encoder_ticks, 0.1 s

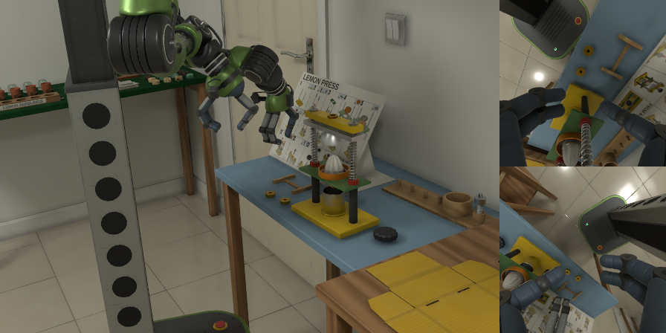R joints -69 -46 134 -40 -91 -86, 181 -161 280, 0 0 -100, -91 43 0, 42, tips 0 -30 130, 12 29 131, -12 29 131. L joints -54 -3 91 -40 -89 -85, 347 -25 186, 1 0 -100, 78 63 1, 42, tips 0 30 129, 12 -29 131, -12 -29 131. Torso joints 837. Base. Camera -57 -1525 732, 19 91 -37, 97 -23 -7
1268,1526,3576,1593,1010,1067,42,0,-30,130,12,29,131,-12,29,131,1432,2010,3079,1588,1031,1077,42,0,30,129,12,-29,131,-12,-29,131,837,0,0,2048

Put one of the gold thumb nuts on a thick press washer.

1268,1526,3576,1593,1010,1067,42,0,-30,130,12,29,131,-12,29,131,1441,1984,2985,1584,1121,1150,41,0,29,129,12,-28,131,-12,-29,131,837,0,0,2048
